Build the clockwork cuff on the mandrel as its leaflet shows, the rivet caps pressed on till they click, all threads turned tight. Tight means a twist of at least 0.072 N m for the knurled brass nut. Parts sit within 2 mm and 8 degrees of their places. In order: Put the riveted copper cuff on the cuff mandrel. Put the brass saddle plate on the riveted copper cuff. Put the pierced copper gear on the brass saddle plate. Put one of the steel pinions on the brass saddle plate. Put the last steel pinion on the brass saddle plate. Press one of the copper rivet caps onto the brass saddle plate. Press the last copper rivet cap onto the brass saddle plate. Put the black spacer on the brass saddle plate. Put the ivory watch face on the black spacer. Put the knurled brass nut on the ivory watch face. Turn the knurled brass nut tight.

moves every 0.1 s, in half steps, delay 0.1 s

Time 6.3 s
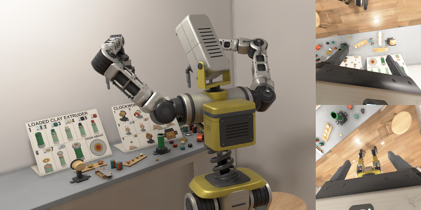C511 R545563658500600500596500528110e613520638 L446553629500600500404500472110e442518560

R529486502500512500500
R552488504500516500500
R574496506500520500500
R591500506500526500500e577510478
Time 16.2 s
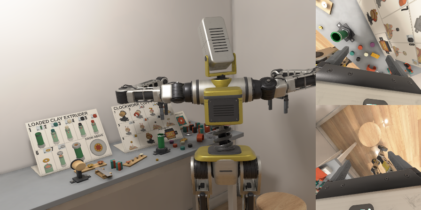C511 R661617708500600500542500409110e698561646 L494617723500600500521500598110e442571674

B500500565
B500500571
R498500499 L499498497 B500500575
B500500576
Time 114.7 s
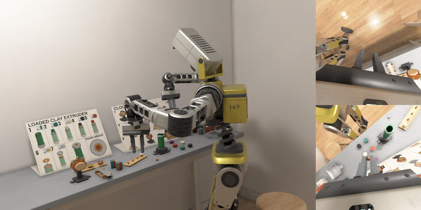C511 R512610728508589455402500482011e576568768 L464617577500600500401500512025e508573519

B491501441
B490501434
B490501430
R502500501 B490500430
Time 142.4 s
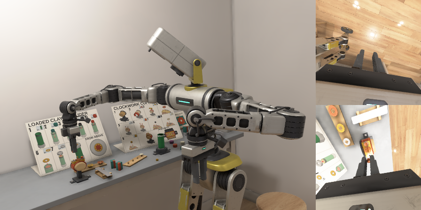C511 R383625616501600500556500417011e428567673 L520617495500600500426500432025e591573490

R498520500500496500500
R500514500
hold
R500500500
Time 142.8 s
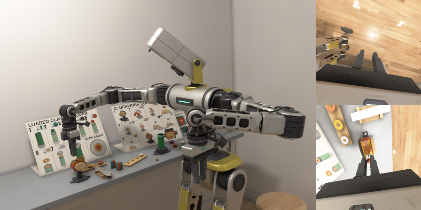C511 R383630615500600500560500420011e427569671 L520617495500600500426500432025e591573490

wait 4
R502498502
hold
R500500502
hold
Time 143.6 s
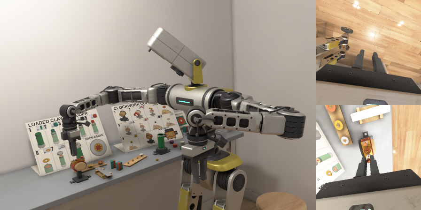C511 R383629615500600500560500420011e427569672 L520617495500600500426500432025e591573490

hold
R500512500
R500522498
R500520498
R500514498
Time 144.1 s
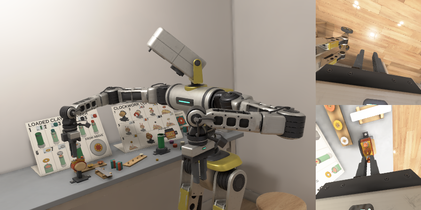C511 R383631615500600500560500420011e427570671 L520617495500600500426500432025e591573490

R500512500
R500510500498500502500
R500506500
R500502500500500500500
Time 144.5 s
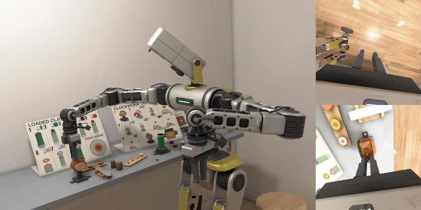C511 R383635615500600500560500420011e427571671 L520617495500600500426500432025e591573490

hold
hold
R500504500
R500506500
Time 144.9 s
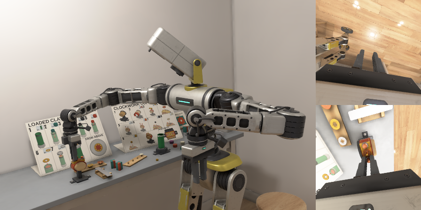C511 R383635615500600500560500420011e427571671 L520617495500600500426500432025e591573490

R500510500
R500514500
R502516502
R502518502
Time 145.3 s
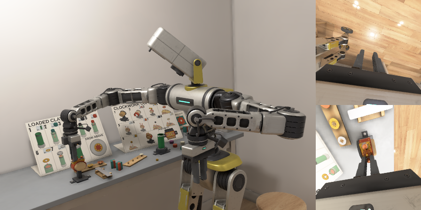C511 R382635615499600499560500420011e427571671 L520617495500600500426500432025e591573490

R502518502
hold
R504510504
R504504504
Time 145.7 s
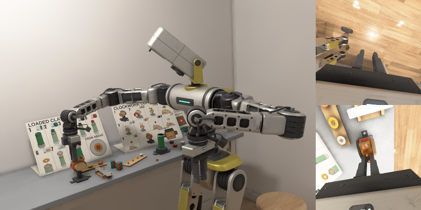C511 R382636615499600499560500420011e427571671 L520617495500600500426500432025e591573490

R504498504
R504494504
R502494502
hold
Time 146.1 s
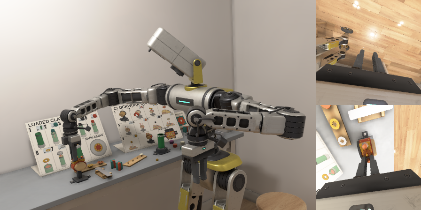C511 R383635615500600500560500420011e427571672 L520617495500600500426500432025e591573490

hold
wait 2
R500502500
hold
R500504500
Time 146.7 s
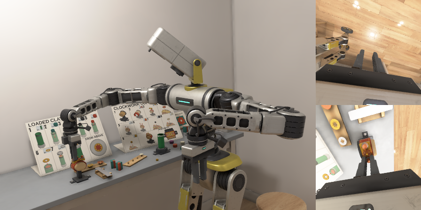C511 R383635615500600500560500420011e427571672 L520617495500600500426500432025e591573490

hold
R500502500500500500510
R500500500500500500508
R500500500
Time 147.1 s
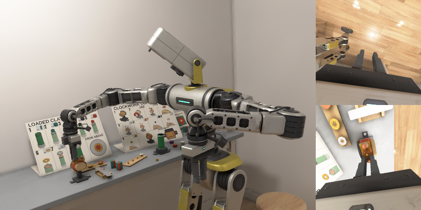C511 R383635615499600500560500420021e427571671 L520617495500600500426500432025e591573490

hold
R500496500
R500478500
R502458500
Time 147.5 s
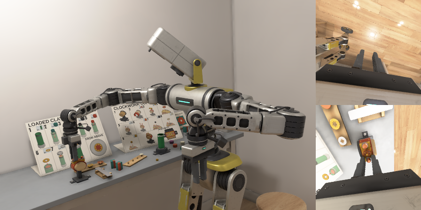C511 R383635615500600500560500420019e427571671 L520617495500600500426500432025e591573490

R506452502
R514458507
R533468512
R551480517
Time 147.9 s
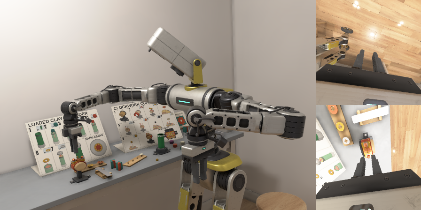C511 R385625616499600500560500420019e428568674 L520617495500600500426500432025e591573490

R551488517
R539492514
R522496507e507494514
Re504492506
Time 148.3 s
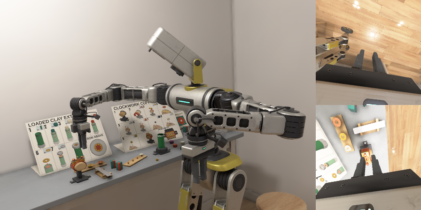C511 R395622619499600500560500420019e431567682 L520617495500600500426500432025e591573490

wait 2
R500500500
hold
B499500497
B497500487
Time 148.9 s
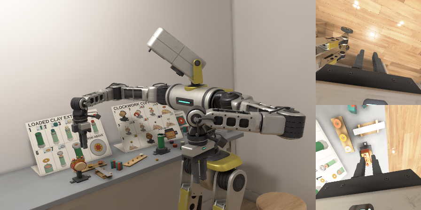C511 R395622620499600500560500420019e432566682 L520617495500600500426500432025e591573490

B495500474
R500500504 B493500460
L498500502 B490501449
B488501440
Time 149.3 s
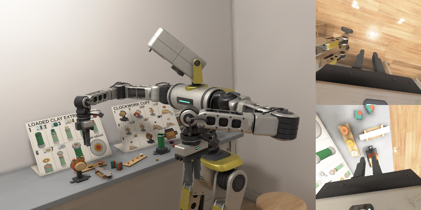C511 R397622628499600500556500417019e439566691 L515617497500600500423500436025e584573488

B487501433
R500500502 B486501428
L498500500 B485501426
B486501427
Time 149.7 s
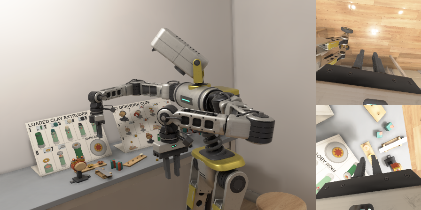C511 R407622658499600500539500408019e462567713 L498617507500600500412500452025e563573485

B487501431
B488500437
B489500446
B491500457
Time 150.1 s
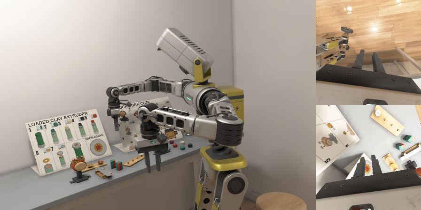C511 R428622693499600500516500401019e490567731 L480617524500600500403500475025e540573486

R501500497 L501500497 B494501469
R498500496 L501500497 B497500482
hold
R497500499 L500500500
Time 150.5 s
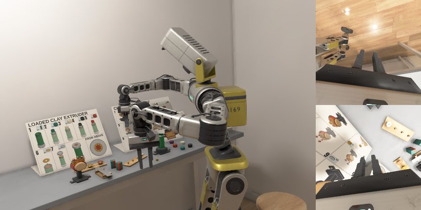C511 R440622704499600500506500400019e505567737 L474617532500600500401500484025e530573488

R499500498
hold
hold
hold
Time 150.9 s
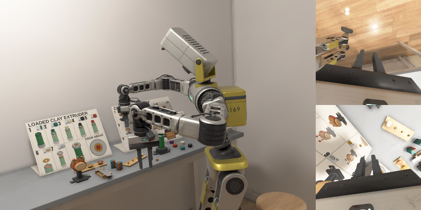C511 R439622705499600500506500400019e505567736 L474617532500600500401500484025e530573488

R500478500499506503504
R500454500497512506500
R502436503492518514500
R503428510486522520500
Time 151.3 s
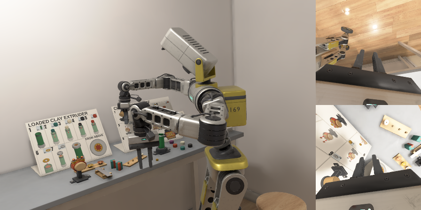C511 R439616705496600498500498400023e506565737 L474617532500600500401500484025e530573488

R507428517485526522500
R514434524484528521500
R521440532485530518500
R527446538486532515500
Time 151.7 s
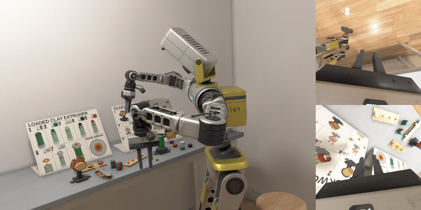C511 R442600709478597490481486403023e516564742 L474617532500600500401500485025e530573488

R534456545485532511500
R539466554488532507500
R544478563490534503500
R548486567492534502500
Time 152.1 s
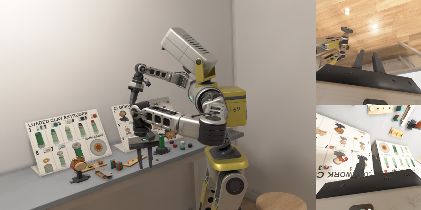C511 R450591720467594488459474413023e530566746 L474617532500600500401500485025e530573488

R552492569493534500500
R554498573495536499500
R555500574496536498500
R557500573495536496500e548524495
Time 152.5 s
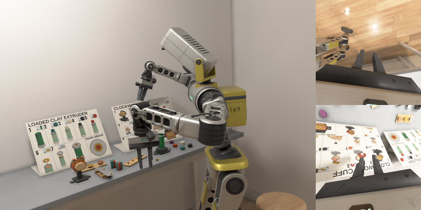C511 R461590735464593492437470428023e544570747 L474617532500600500401500485025e530573488

R557500573494536497500
R555502574496534498500
R555502574497534499500
R555500574497536499500
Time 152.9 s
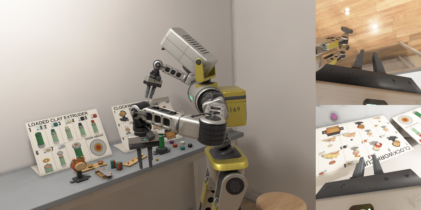C511 R474590751465594498420469449023e554575746 L474617532500600500401500485025e530573488

R556500576497536499500
R558500575496536498500e524512493
R557500573497536499500e524506493
R555502574497536499500e530496492
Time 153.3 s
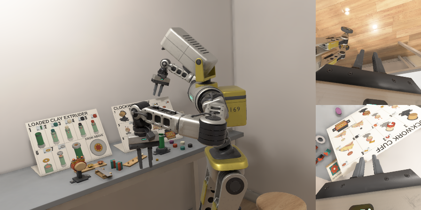C511 R487590768465594505409468474023e562577744 L474617532500600500401500485025e530573488

R558502575497536499500e528488493
R557502573497534499500e524484493
R556508572496534498500e520480495
R553518566494534494500e510490497
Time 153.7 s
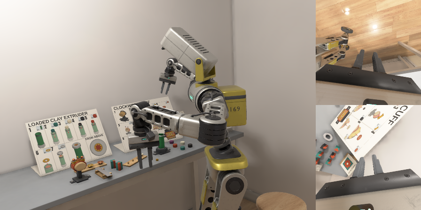C511 R499590784468594511405468500023e567575742 L474617532500600500401500484025e530573488

R547534556489534490500
R537550543486530488500
R531568528480524482500
R521578516476520479500
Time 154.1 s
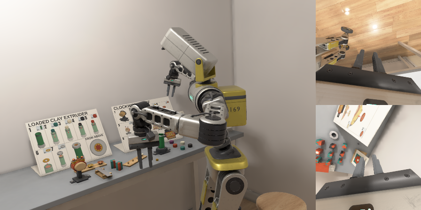C511 R509600795479597508406477525023e568573742 L474617532500600500401500485025e530573488

R512586505475516477500
R507590496476514479500
R504596495483514487500e474512506
R502602499491514493500
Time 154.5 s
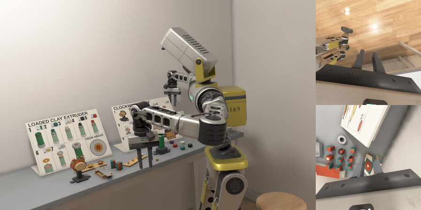C511 R512619796494599492408498539023e561572745 L474617532500600500401500485025e530573488

R500604500497512499500
R500600500500512500500
R500586500500512500500
R498570501501510502500
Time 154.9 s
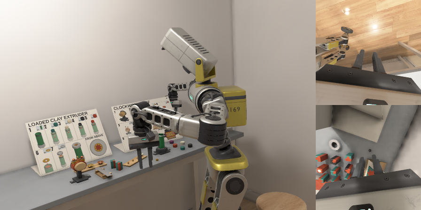C511 R512642796495599490412501548023e558574745 L474617532500600500401500484025e530573488

R500548500501506502500e490512503
R500528500e494512501
R500514500
hold
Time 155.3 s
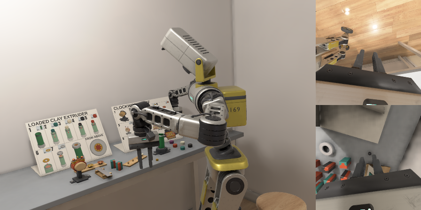C511 R512651796494599490414500551023e556576745 L474617532500600500401500485025e530573488

hold
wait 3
R497500499
hold
hold
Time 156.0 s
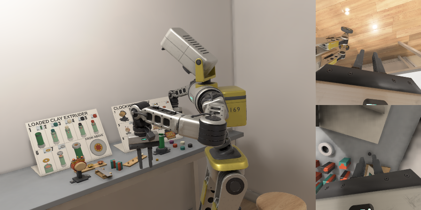C511 R511651796494599490414500551023e556577745 L474617532500600500401500485025e530573488

hold
R497524499498502501500
R496546500
R495550503500500500500
R497540502
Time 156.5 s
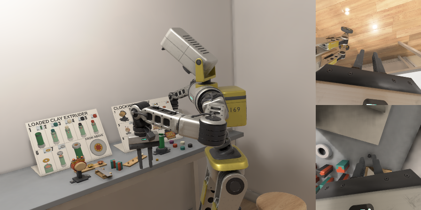C511 R511656796494599489414500552023e553577746 L474617532500600500401500485025e530573488

R500522500
hold
R501502502
R501500502500500500477
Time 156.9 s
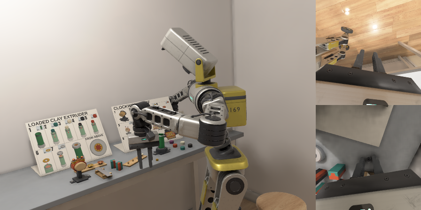C511 R511662796494599489414500552023e549577746 L474617532500600500401500485025e530573488

hold
hold
hold
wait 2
R499480498
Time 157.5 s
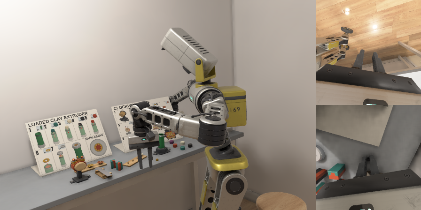C511 R511662796494599489414500552011e549577746 L474617532500600500401500485025e530573488

R499454498500498500500
R502430499500496500500
R503414501500496500500
R501404502500496500500
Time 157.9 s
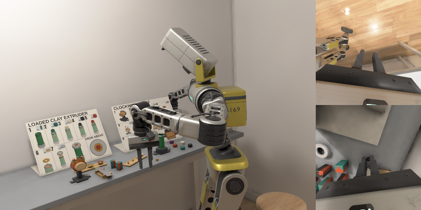C511 R511653796493599490414500550011e554576746 L474617532500600500401500484025e530573488

R500398500499494498500
R499398498499494498500e510494497
R499398498500494500500
R498398501506494506500
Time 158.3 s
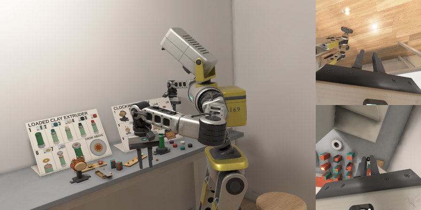C511 R511631796494599490412500547011e558573745 L474617532500600500401500484025e530573488

R497398502512494512500
R493400500518494519500
R489406493522492522500e533504492
R482418478520488523500e532512491
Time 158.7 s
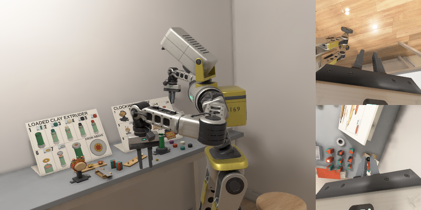C511 R510608797486599498410488543011e563571744 L474617532500600500401500485025e530573488

R475430461518486522500e529516490
R467448440510484517500e526512489
R464464423504482514500e529494490
R460480412497480511500
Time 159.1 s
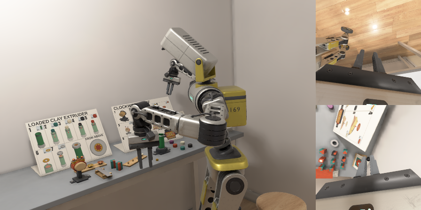C511 R505593788471595509410469531011e569574742 L474617532500600500401500484025e530573488

R458492401492478507500
R456498398491478505500
R457500400490478503500e492508502
R459500399490478503500e482508506
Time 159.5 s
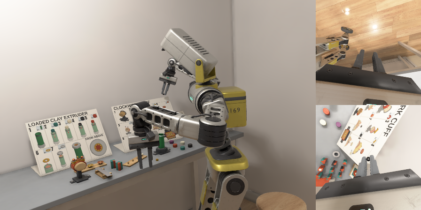C511 R496590768464593502408464518011e573573740 L474617532500600500401500484025e530574488

R459502399491478501500e479502508
R459502399491478501500e476498510
R459500399491478501500e468498512
R459498399491478501500
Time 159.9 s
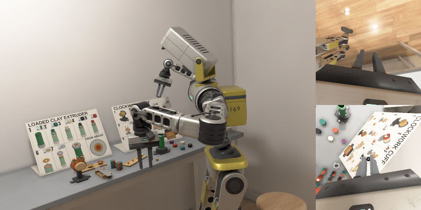C511 R487590746464593491407464505011e569574742 L474617532500600500401500485025e530573488

R460500400490478499500
R460500400490478499500
R460500400490478499500
R463502401491478496500
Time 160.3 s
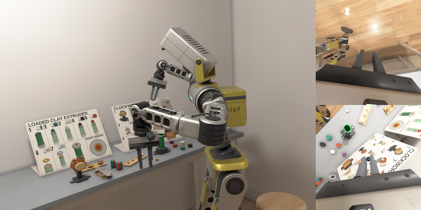C511 R478589724467592479407464492011e560572745 L474617532500600500401500484025e530573488

R465506405494480494500
R468518414498482492500
R474532427503482489500
R481554448510484482500
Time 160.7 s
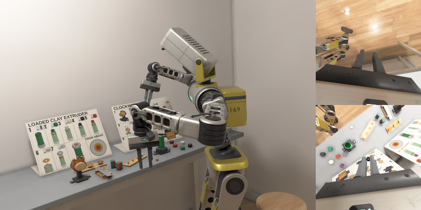C511 R470591704475592471408468479011e545569747 L474617532500600500401500484025e530573488

R491572468516488476500
R500582488518492475500
R505580501519496477500
R505564504517498481500
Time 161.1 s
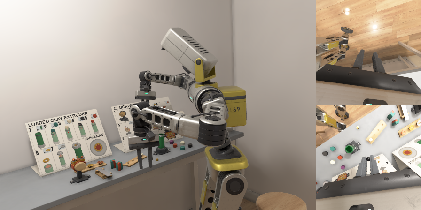C511 R468606696493598479406486467011e531569746 L474617532500600500401500485025e530573488

R502544503514498487500
R501524502508498493500
hold
hold
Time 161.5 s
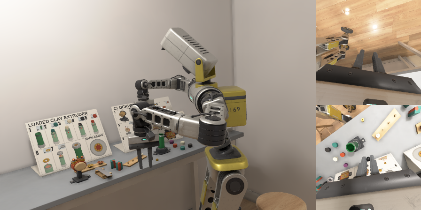C511 R469617696504599488406500465011e525570745 L474617532500600500401500485025e530573488

hold
hold
B500500501
B502500508
B506500521
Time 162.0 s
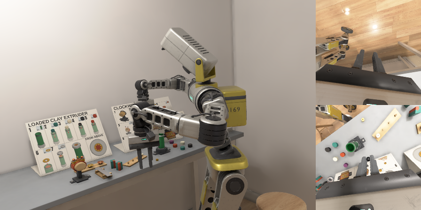C511 R469617696504599488406500465011e525570745 L474617532500600500401500484025e530573488

B510500537
L499502498 B514501550
R499500498 L501500497 B516501560
B518501566
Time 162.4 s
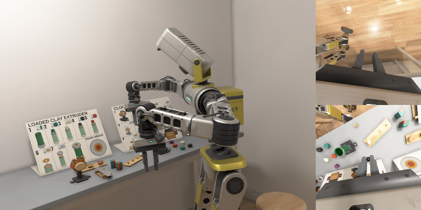C511 R455617684505599489411500454011e508570740 L481617522500600500404500472025e540573486

R499500498 B518501570
L500500500 B518501570
B517501566
B516501558
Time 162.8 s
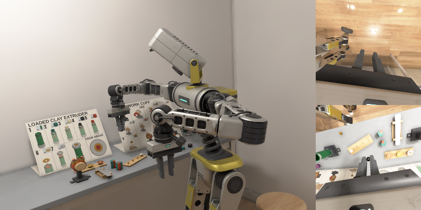C511 R435617660508599490423500436011e475570726 L495617507500600500412500453025e560573484

B513501547
B509500535
L500500502 B505500520
R502500504
